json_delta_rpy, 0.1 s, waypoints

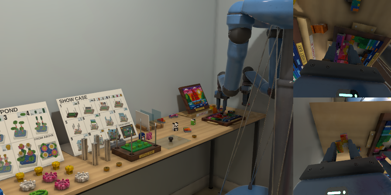R 320 -336 89, 1 1 -100, -17 98 0, 39. L 401 -147 62, 0 1 -100, -100 -1 0, 39. Base. Camera -801 1725 603, 71 -67 -21, -69 -72 0

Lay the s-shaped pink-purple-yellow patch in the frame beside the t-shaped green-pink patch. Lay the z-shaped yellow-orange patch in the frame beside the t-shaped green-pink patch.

{"right": {"position": {"x": 0.0, "y": -17.4, "z": 0.6}, "rotation": {"roll": -0.3, "pitch": 0.5, "yaw": 0.1}, "grip": 0.31}, "left": {"position": {"x": -0.6, "y": -1.0, "z": -4.9}, "rotation": {"roll": -0.2, "pitch": 0.0, "yaw": 0.0}, "grip": 0.33}}
